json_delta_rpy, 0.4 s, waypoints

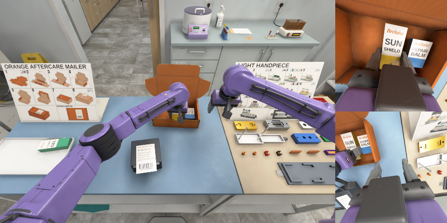R 557 -220 153, 26 -1 -96, -6 -100 0, 60. L 632 -48 27, 25 -2 -97, -7 -100 0, 55. Base. Head 0 49. Camera 128 0 628, 66 0 -75, 0 -100 0

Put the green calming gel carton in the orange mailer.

{"left": {"position": {"x": -3.1, "y": 9.1, "z": 61.5}, "rotation": {"roll": 0.0, "pitch": 0.0, "yaw": -0.2}}}
